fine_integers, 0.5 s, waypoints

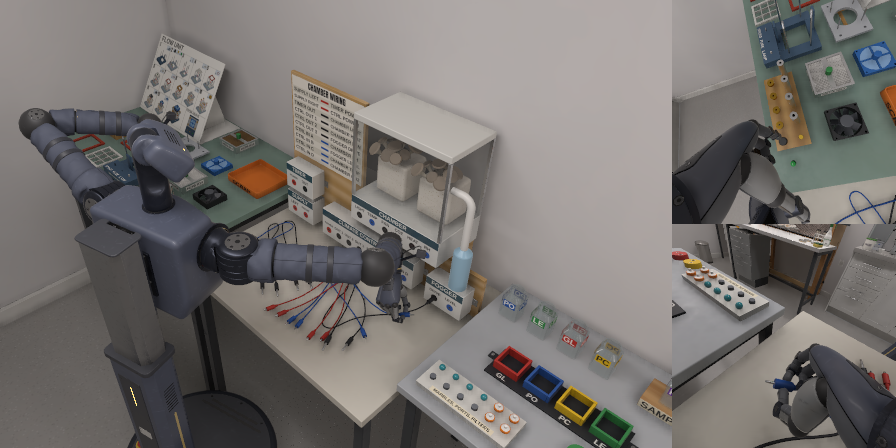R 398 -544 868, 9 -42 -90, -100 -7 -7, 2, tips 18 36 106, 18 59 107, 7 46 62, -10 43 56, -22 42 50. L 414 340 1057, 17 -49 -85, 0 -87 50, 72, tips 15 12 123, 16 -106 124, 6 -44 74, -10 -40 66, -21 -39 60. Base. Camera -743 -964 2133, 69 40 -61, 51 -86 1
39796,-54376,86819,20657,-19578,5312,169,1778,3555,10596,1836,5877,10689,660,4571,6218,-1040,4293,5570,-2210,4237,5031,41396,34020,105664,26083,590,2289,7210,1514,1228,12299,1550,-10559,12377,617,-4406,7392,-988,-4022,6624,-2102,-3914,5951,0,0,0

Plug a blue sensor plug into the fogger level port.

42379,-57371,87034,26655,-13454,6722,0,1829,4860,9887,2086,4639,10013,662,4573,6210,-1061,4309,5562,-2210,4137,5130,41377,34013,105677,26084,590,2293,7157,1508,1199,12309,1570,-10571,12419,615,-4405,7382,-996,-4032,6565,-2157,-3914,6013,2,0,0
